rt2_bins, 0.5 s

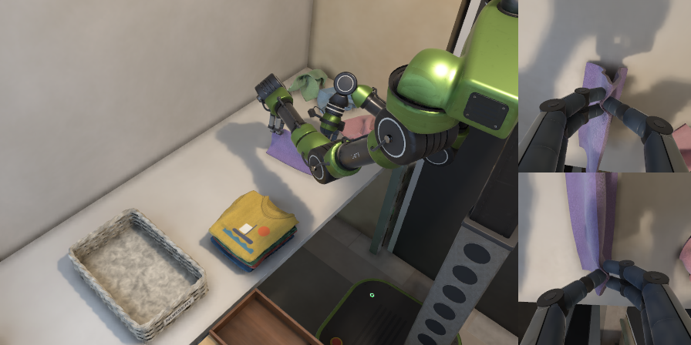R 450 -113 928, 6 -5 -100, 13 -99 6, 0, tips 0 -7 142, 12 7 144, -12 7 144. L 628 -85 927, 1 -4 -100, 16 -99 4, 0, tips 0 7 142, 12 -7 144, -12 -7 144. Base. Camera -140 978 2050, 44 -54 -72, -77 -64 1

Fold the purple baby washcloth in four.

0 151 84 139 94 100 168 255 128 128 128 128 128 128 128 128 128 137 118 139 111 122 179 255 128 128 128 128 128 128 128 128 128 128 128 128
